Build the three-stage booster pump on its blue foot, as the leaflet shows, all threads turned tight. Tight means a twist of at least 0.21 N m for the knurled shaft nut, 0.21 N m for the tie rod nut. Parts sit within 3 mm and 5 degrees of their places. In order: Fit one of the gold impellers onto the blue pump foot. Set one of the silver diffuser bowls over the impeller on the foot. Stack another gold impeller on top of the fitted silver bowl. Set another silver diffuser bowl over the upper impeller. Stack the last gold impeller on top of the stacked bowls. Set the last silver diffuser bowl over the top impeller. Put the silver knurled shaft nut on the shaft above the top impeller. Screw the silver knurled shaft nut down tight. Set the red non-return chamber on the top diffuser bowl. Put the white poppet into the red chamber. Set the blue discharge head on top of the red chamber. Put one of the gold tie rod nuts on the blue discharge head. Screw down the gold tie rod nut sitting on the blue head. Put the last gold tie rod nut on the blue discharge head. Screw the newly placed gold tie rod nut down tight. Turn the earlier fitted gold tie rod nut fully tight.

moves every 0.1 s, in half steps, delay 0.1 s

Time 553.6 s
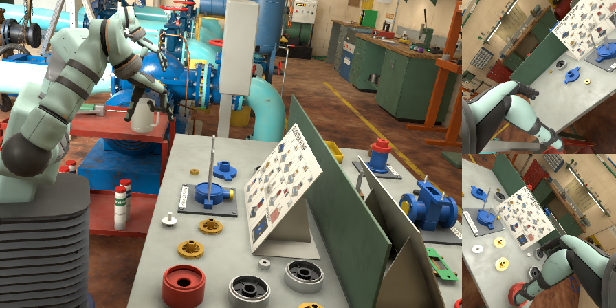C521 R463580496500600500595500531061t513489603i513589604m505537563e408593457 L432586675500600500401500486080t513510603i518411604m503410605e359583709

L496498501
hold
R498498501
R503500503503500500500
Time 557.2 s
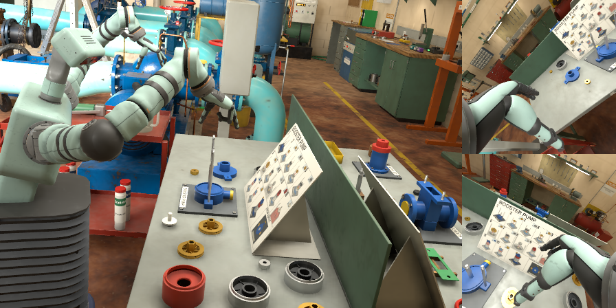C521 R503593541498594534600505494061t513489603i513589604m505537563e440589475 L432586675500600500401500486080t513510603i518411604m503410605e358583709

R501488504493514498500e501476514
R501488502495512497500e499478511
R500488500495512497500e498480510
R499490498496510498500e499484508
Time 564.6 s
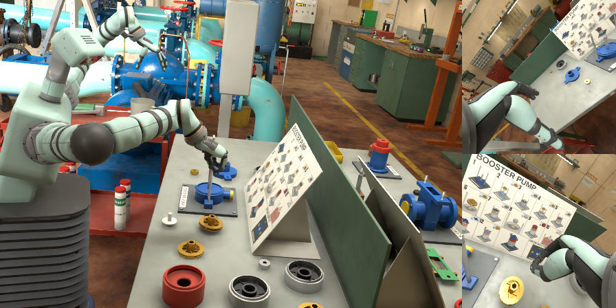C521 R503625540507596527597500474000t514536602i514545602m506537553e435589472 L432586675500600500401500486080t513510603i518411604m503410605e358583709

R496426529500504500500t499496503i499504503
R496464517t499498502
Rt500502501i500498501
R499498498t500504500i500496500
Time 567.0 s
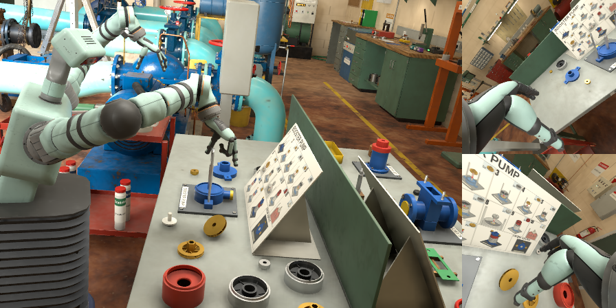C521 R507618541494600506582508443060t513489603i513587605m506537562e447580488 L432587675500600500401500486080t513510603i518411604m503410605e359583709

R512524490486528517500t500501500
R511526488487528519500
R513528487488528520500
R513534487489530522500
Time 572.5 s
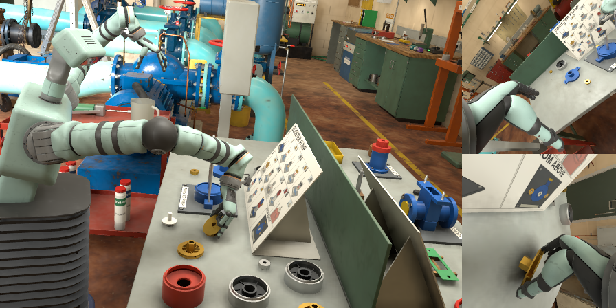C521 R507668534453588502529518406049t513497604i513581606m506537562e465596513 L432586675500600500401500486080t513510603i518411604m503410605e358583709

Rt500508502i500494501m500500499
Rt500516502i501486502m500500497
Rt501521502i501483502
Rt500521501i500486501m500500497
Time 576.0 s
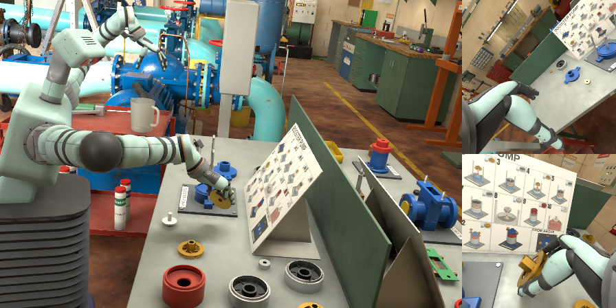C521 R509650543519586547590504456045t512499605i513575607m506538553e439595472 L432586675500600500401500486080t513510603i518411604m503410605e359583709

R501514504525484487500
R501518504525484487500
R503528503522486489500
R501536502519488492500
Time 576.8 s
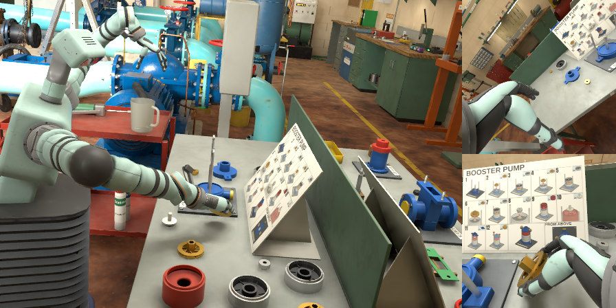C521 R510662546518566573597500476045t513499605i512575607m506538553e436602468 L432586675500600500401500486080t513510603i518411604m503410605e359583709

hold
hold
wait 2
R500494500
hold
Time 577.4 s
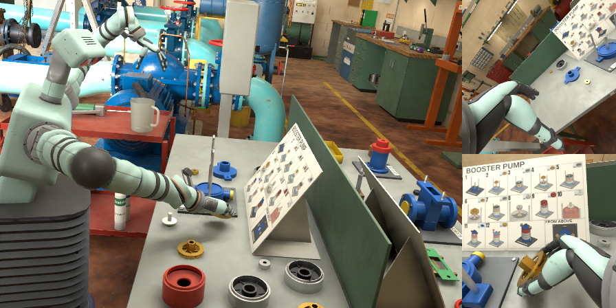C521 R510663546518566573597500476045t513499605i512575607m506538553e437602468 L432586675500600500401500486080t513510603i518411604m503410605e359583709

hold
hold
R497500500
R497504500
R498506501
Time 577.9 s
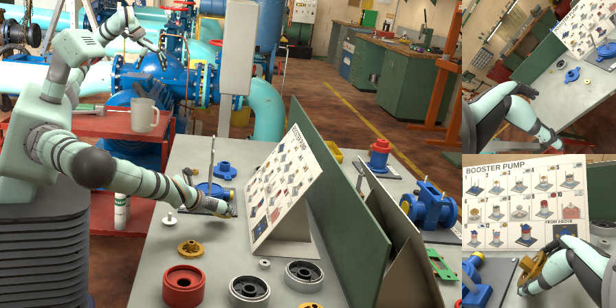C521 R510663546518566573597500476045t513499605i512575607m506538553e437602469 L432586675500600500401500486080t513510603i518411604m503410605e359583709

R499508498
R497508497
R496506498
R496506495
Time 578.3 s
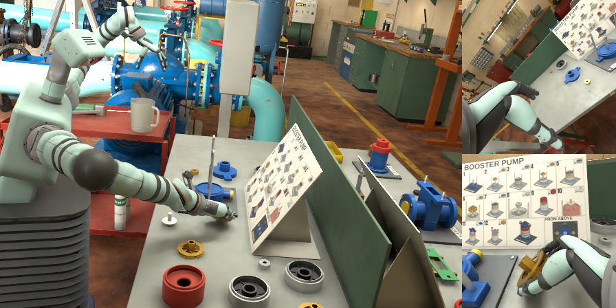C521 R510666546518566573597500476045t513499605i512575607m506538553e437604469 L432586675500600500401500486080t513510603i518411604m503410605e359583709

R495504491
R495502491t501520501
R496504493
R496506493
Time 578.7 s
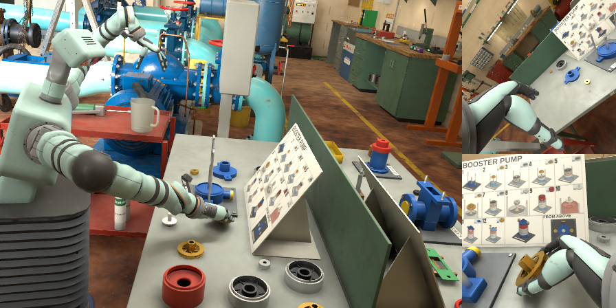C521 R510667544518566573597500476045t514499605i513575607m506538553e437604468 L432586675500600500401500486080t513510603i518411604m503410605e359583709

R495508494t498519500
R496510495
R498512494
R499512496t494519500
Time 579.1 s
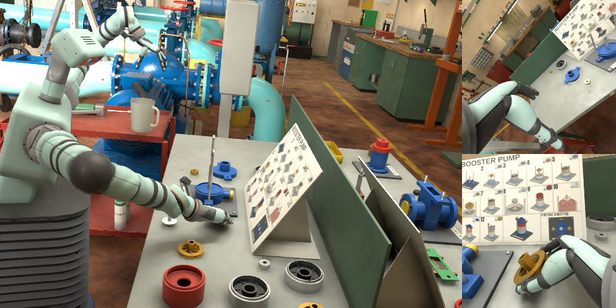C521 R509669543518566573597500476045t516500605i514576607m506538553e436605468 L432586675500600500401500486080t513510603i518411604m503410605e359583709

R497514497e503516497
R497514497
R497516497
R497512500
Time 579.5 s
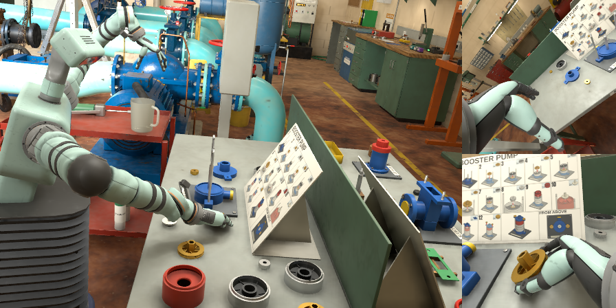C521 R509671542518565574597500476046t517499605i515577607m506538553e436607467 L432586675500600500401500486080t513510603i518411604m503410605e359583709

Rt501515500i501489500
Rt501508499i501494499
Rt502526493i502475491
R500498500t502531491i503472489
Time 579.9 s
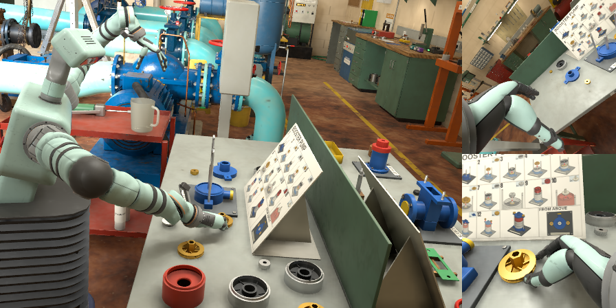C521 R509673542518566573597501476022t513516606i513563608m506538553e436607467 L432587675500600500401500486080t513510603i518411604m503410605e359583709

Rt501524494i502478491
R497496503t501511497i501492496
R495488494t501497501i499503501m500499503
R493478485t502486503i499513503
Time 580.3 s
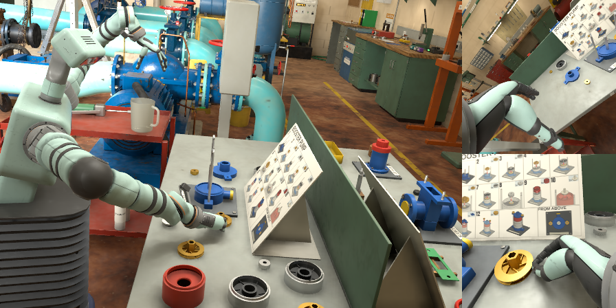C521 R509673541518566573597500476000t511538601i514543602m506538553e436607467 L432586675500600500401500486080t513510603i518411604m503410605e359583709

R494460487t501479503i498518503m500499508
R498446494497496500500t501481502i499517502
R501446504490486500500t500488501
R503452513484478503500m499500503
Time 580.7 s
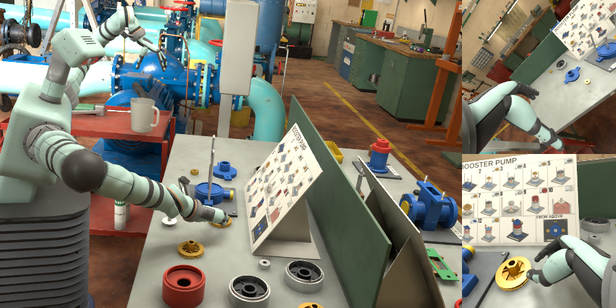C521 R508665539517567573597500477014t513521604i513559606m506537559e432602466 L432586675500600500401500486080t513510603i518411604m503410605e358583709

R504466517480474504500
R504480520478470502500
R504488520477468501500
R504490520476468499500e527504517
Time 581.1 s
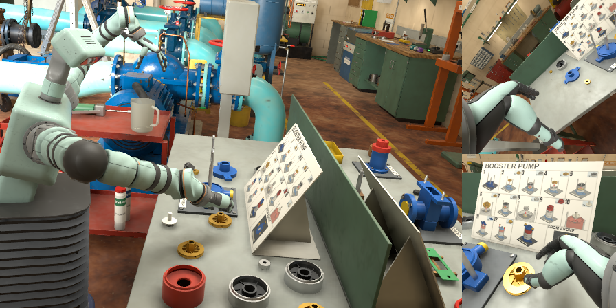C521 R509659542505575566600500493022t513516605i513563605m505537562e434598468 L432586675500600500401500486080t513510603i518411604m503410605e359583709

R501492520477470498500e528508518
R501494520479470496500e528502521
R502492522478470495500
R504492520476470493500
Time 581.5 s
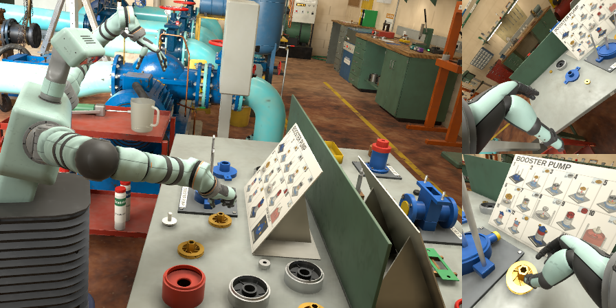C521 R510657546490586549598500519022t513516605i513563605m505537562e439598471 L432586675500600500401500486080t513510603i518411604m503410605e358583709

R504492520478470492500
R501492520480470491500
R500494516482474491500
R499494511488482492500
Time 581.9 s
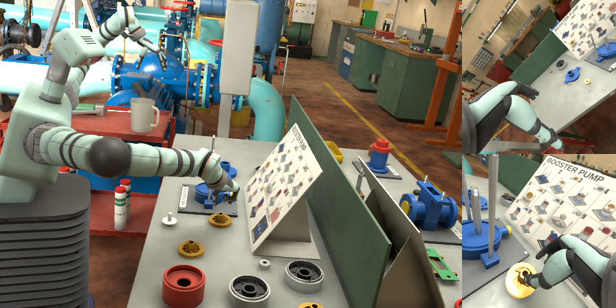C521 R511657550486594531591500542022t513516605i513563605m505537562e444598476 L432586675500600500401500486080t513510603i518411604m503410605e358583709

R498496507495490497500
hold
hold
R499498498500502500500
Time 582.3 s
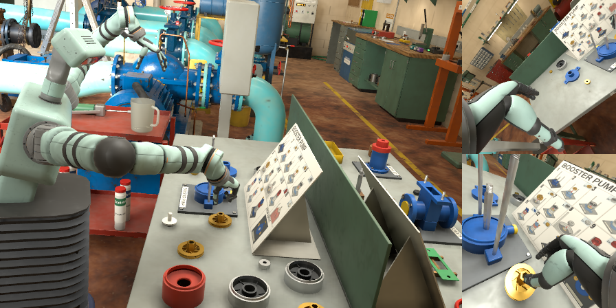C521 R511657551486596524587500550022t513516605i513563605m505537562e446599478 L432586675500600500401500486080t513510603i518411604m503410605e358583709

R496508498500506500500
R494520499500512500500
R493528498500516500500
R493532498500514497500
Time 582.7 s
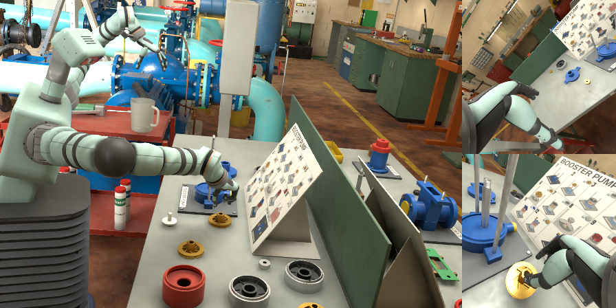C521 R511659551487596525589500545022t513516605i513563605m505537562e446599477 L432586675500600500401500486080t513510603i518411604m503410605e358583709

R494532499500508497500
R497526500500504500500
R497520500
R497514500
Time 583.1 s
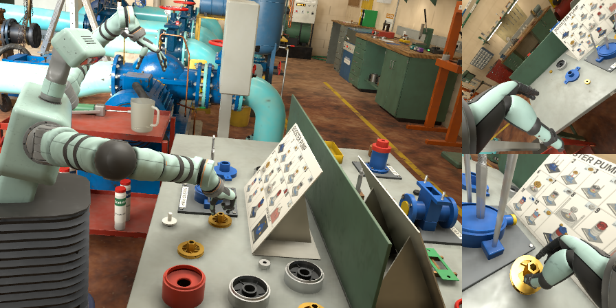C521 R510667551490596526592499539022t513516605i513563605m505537562e447601478 L432586675500600500401500486080t513510603i518411604m503410605e358583709

R497506500
hold
hold
Rt500504500i500497500
Rt500506500i500495500
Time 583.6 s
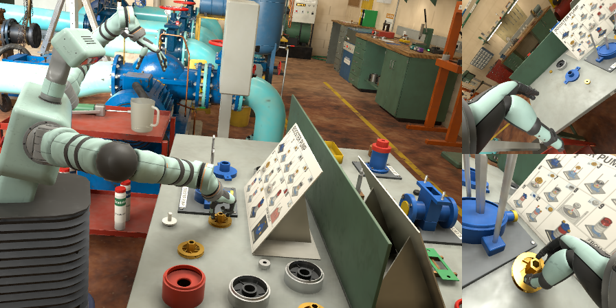C521 R510669551490596526592500539022t513516605i513563605m505537562e447601478 L432586675500600500401500486080t513510603i518411604m503410605e358583709

hold
Rt500505500i500495500
Rt500505500i500495500
Ri500495500
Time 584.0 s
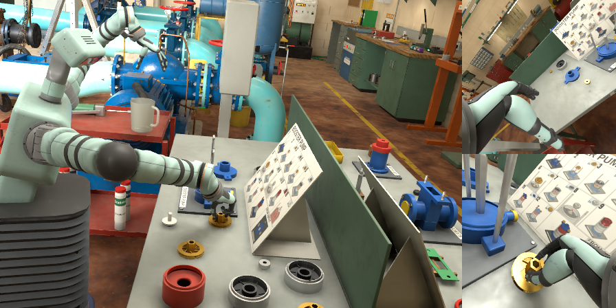C521 R510669551490596526592500539013t513522605i513558606m505537562e447601478 L432586675500600500401500486080t513510603i518411604m503410605e358583709

Rt500504500i500495500
Rt499500500i500494500
Rt500504499i500495499
Rt501510497i501490497m500500498
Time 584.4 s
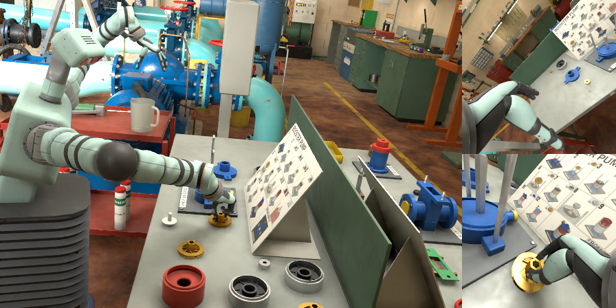C521 R510669551490596526592500539009t513524605i513554606m505537562e447601478 L432586675500600500401500486080t513510603i518411604m503410605e358583709

Rt502518494i502486494m500500497
Ri502485494
Rt501518494i502484494m500500497
hold
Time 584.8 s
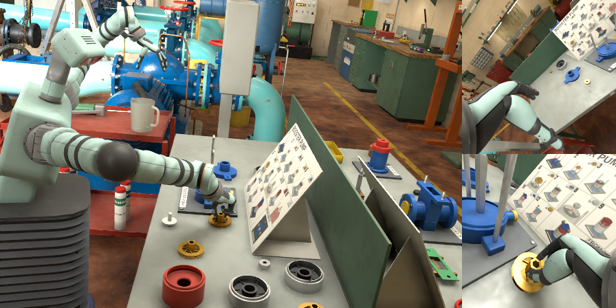C521 R510669551490596526592500539007t513525604i513553605m505537560e447601478 L432586675500600500401500486080t513510603i518411604m503410605e358583709

Rm500500497
hold
hold
R499470498m500500498
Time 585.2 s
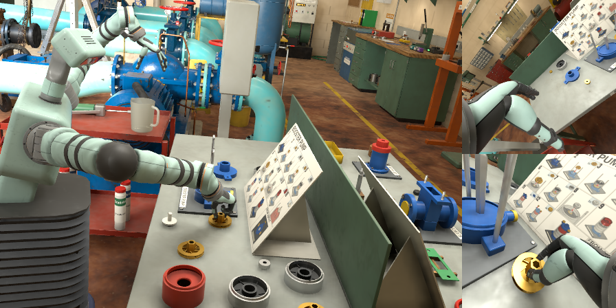C521 R510669551490596526592500539007t512525604i513553605m505537557e447601478 L432586675500600500401500486080t513510603i518411604m503410605e358583709

R499442498
R496416501
R498394501m500500498
R498386501
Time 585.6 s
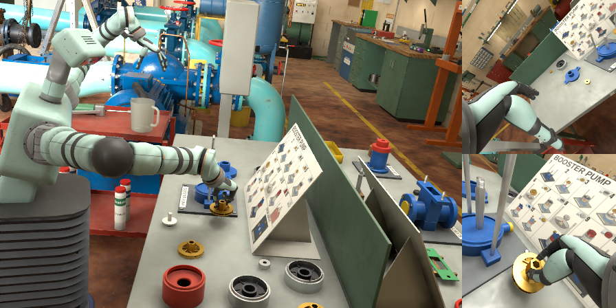C521 R510655551490596526592500539007t512525604i513553605m505537555e445598476 L432586675500600500401500486080t513510603i518411604m503410605e358583709

R497386500e492466506
R497386500m500501499e495466509
R498384501e500478510
R497386503500502500500e504478515
